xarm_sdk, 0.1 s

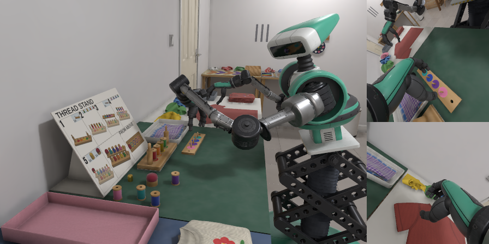R 522 -296 128, 40 -3 -92, 91 -8 40, 47, tips 14 16 124, 21 78 125, 4 78 125, -13 78 122, -28 80 110. L 540 126 105, 0 0 -100, 41 91 1, 66, tips 15 -6 124, 24 -87 125, 7 -87 125, -10 -40 66, -21 -39 60. Base. Camera 331 1307 496, 21 -93 -30, -97 -22 1
right.set_servo_cartesian([522.5, -296.2, 128.0, 156.6, -0.4, 85.0])
right.set_gripper_position(416)
right.move_thumb(14.4, 15.8, 124.3)
right.move_index(20.8, 77.6, 125.1)
right.move_middle(4.2, 77.9, 125.1)
right.move_ring(-12.5, 78.1, 121.9)
right.move_little(-27.8, 79.6, 109.6)
left.set_servo_cartesian([540.4, 125.8, 105.0, 179.7, 0.1, 155.8])
left.set_gripper_position(585)
left.move_thumb(14.9, -6.3, 124.4)
left.move_index(23.8, -87.4, 125.0)
left.move_middle(6.5, -87.4, 125.1)
left.move_ring(-9.9, -40.2, 66.1)
left.move_little(-21.4, -38.7, 59.6)
base.move(0.0, 0.0, 0.0)

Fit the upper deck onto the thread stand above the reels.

right.set_servo_cartesian([522.4, -296.1, 128.5, 156.5, -0.4, 85.0])
right.move_thumb(14.5, 15.6, 124.3)
right.move_index(20.8, 77.7, 125.1)
right.move_ring(-12.5, 78.7, 121.9)
right.move_little(-27.8, 79.4, 109.6)
left.set_servo_cartesian([538.1, 120.3, 101.6, 179.7, 0.1, 146.8])
left.set_gripper_position(593)
left.move_thumb(14.9, -6.6, 124.4)
left.move_index(23.7, -87.7, 125.0)
left.move_middle(6.5, -88.4, 125.1)
left.move_little(-21.2, -38.6, 59.6)
